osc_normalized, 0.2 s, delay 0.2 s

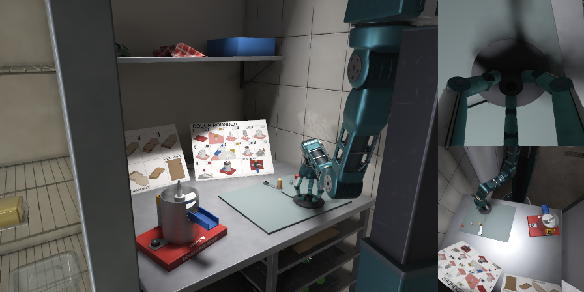R 478 -120 38, 0 0 -100, -77 63 1, 35, tips 0 -26 153, 23 13 153, -23 13 153. Base. Camera -501 546 601, 92 -26 -29, -27 -96 -1

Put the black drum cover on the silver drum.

[0.000, 0.000, 0.000, 0.000, 0.000, 0.000, 0.79, 0.000, 0.031, -0.016, -0.033, -0.019, -0.021, 0.030, -0.019, -0.021, 0.000, 0.000, 0.000]
